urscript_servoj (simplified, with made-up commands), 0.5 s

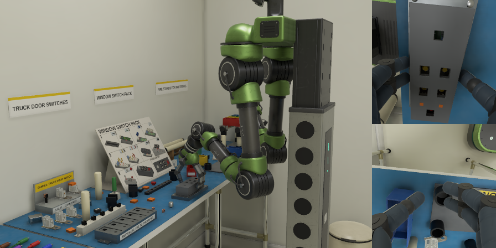R joints 48 -2 133 -18 -95 -158, 300 -519 95, 0 1 -100, -21 98 1, 24, tips 0 -21 146, 12 20 147, -12 20 147. L joints -31 -17 136 -18 -86 -152, 350 97 33, -4 -1 -100, 100 2 -4, 60, tips 0 39 144, 12 -38 146, -12 -38 146. Torso joints 542. Base. Camera -423 1545 545, 47 -87 -16, -88 -48 -1
right: servoj([0.8454, -0.0315, 2.3295, -0.3182, -1.6651, -2.7633])
right: rq_move(207)
right: set_thumb([0.000, -0.021, 0.146])
right: set_index([0.012, 0.020, 0.147])
right: set_middle([-0.012, 0.020, 0.147])
left: servoj([-0.5339, -0.3051, 2.3810, -0.3192, -1.4972, -2.6580])
left: rq_move(134)
left: set_thumb([0.000, 0.039, 0.144])
left: set_index([0.012, -0.038, 0.146])
left: set_middle([-0.012, -0.038, 0.146])
set_torso([0.542])
set_base([0.000, 0.000, 0.0000])

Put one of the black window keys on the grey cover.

right: servoj([0.8488, 0.0023, 2.3366, -0.3204, -1.7049, -2.7759])
right: rq_move(206)
left: servoj([-0.5279, -0.2833, 2.4163, -0.3151, -1.5501, -2.6809])
left: rq_move(121)
left: set_thumb([0.000, 0.041, 0.146])
left: set_index([0.012, -0.039, 0.147])
left: set_middle([-0.012, -0.040, 0.147])
set_base([0.000, 0.000, 0.0002])
